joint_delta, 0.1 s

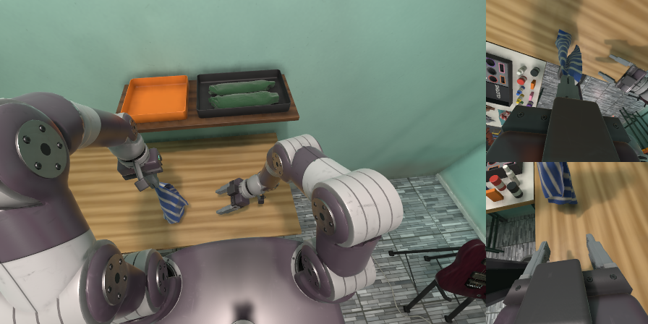R joints -13 20 85 61 92 48 -164, 348 48 878, 0 77 -64, 100 0 1, 73. L joints 7 -6 27 117 0 42 3, 335 224 1091, -1 0 -100, 17 -98 0, 1. Torso joints 780. Base. Head -6 56. Camera 13 -7 1644, 55 -5 -83, -10 -100 0

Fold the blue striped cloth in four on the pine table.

R455494490497524490529492 L500500500500500500501499 B500500500 E501500
